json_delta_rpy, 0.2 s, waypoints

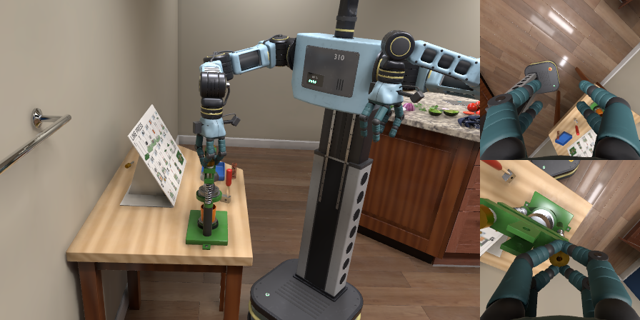R 561 -85 1030, 0 0 -100, 24 97 0, 0, tips 21 -1 127, 19 5 129, -19 1 129, -19 -4 129. L 304 279 1165, -1 0 -100, 98 -18 -1, 54, tips 18 35 131, 19 -35 131, -19 -36 131, -19 35 131. Base. Camera 1246 633 1455, -69 -61 -39, -68 73 6

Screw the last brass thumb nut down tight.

{"right": {"position": {"x": -1.7, "y": -0.7, "z": 1.3}, "rotation": {"roll": -0.1, "pitch": 0.1, "yaw": -13.3}, "thumb": {"thumb_x": -2.3, "thumb_y": 19.6, "thumb_z": -13.9}, "index": {"index_x": 0.0, "index_y": -34.9, "index_z": -29.0}, "middle": {"middle_x": 0.0, "middle_y": -33.0, "middle_z": -28.4}, "ring": {"ring_x": 0.0, "ring_y": 33.0, "ring_z": -27.6}}, "left": {"position": {"x": -0.7, "y": -0.4, "z": 0.3}, "index": {"index_x": 0.0, "index_y": 0.0, "index_z": 0.1}, "middle": {"middle_x": 0.0, "middle_y": 0.6, "middle_z": 0.2}, "ring": {"ring_x": 0.0, "ring_y": -0.1, "ring_z": -0.2}}, "base": {"forward": -0.2, "left": -0.1, "turn_left": 0.0}}
